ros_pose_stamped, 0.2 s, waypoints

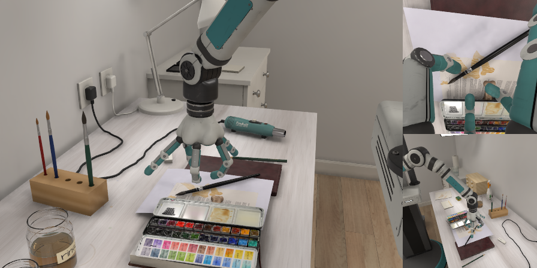R 370 540 60, 0 0 -100, -75 -66 0, 53, tips 0 -35 136, 113 -37 129, 20 28 136, -20 28 136, -113 -37 129. Camera -465 314 519, 89 24 -38, 26 -97 0
pose: {position: {x: 0.3701, y: 0.5404, z: 0.0596}, orientation: {x: -0.912, y: 0.411, z: -0.001, w: 0.001}}
gripper: {position: 0.0530}
thumb: {thumb_x: 0.0000, thumb_y: -0.0346, thumb_z: 0.1363}
index: {index_x: 0.1133, index_y: -0.0370, index_z: 0.1285}
middle: {middle_x: 0.0202, middle_y: 0.0279, middle_z: 0.1361}
ring: {ring_x: -0.0203, ring_y: 0.0279, ring_z: 0.1361}
little: {little_x: -0.1133, little_y: -0.0370, little_z: 0.1285}

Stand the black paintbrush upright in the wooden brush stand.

pose: {position: {x: 0.3682, y: 0.5414, z: 0.0433}, orientation: {x: -0.912, y: 0.411, z: -0.001, w: 0.001}}
gripper: {position: 0.0361}
thumb: {thumb_x: 0.0000, thumb_y: -0.0244, thumb_z: 0.1326}
index: {index_x: 0.1132, index_y: -0.0371, index_z: 0.1286}
middle: {middle_x: 0.0147, middle_y: 0.0202, middle_z: 0.1324}
ring: {ring_x: -0.0147, ring_y: 0.0202, ring_z: 0.1324}
little: {little_x: -0.1132, little_y: -0.0371, little_z: 0.1286}
